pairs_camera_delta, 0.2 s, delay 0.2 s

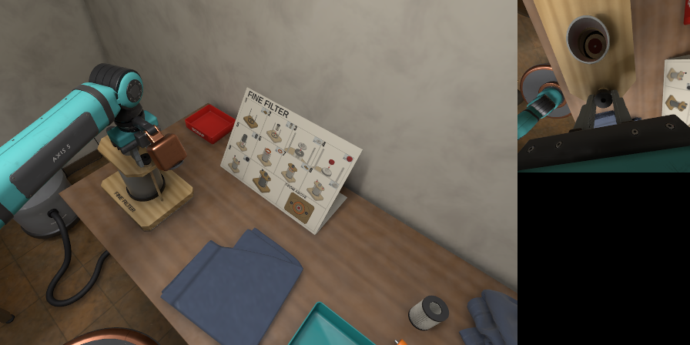R -304 -38 810, -1 65 76, 65 -58 50, 28. Base. Camera 1654, 1 -65 -76

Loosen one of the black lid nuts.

position x=-1 y=+1 z=+0 rotation rx=+0.8 ry=-36.7 rz=-43.4 grip=-28 | base forward=+0 left=+0 turn_left=+0.0
